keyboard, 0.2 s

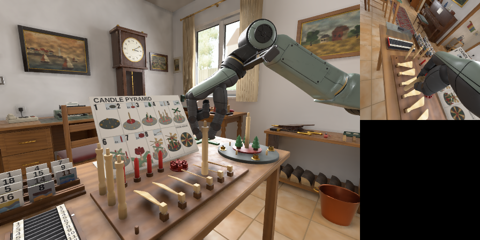R 62 98 415, -1 100 0, -100 -1 -1, 2, tips 19 41 148, 21 70 150, 8 54 76, -14 51 68. Camera 273, 0 16 99, 100 1 0

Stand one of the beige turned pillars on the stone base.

> d37 r1 w31 x2
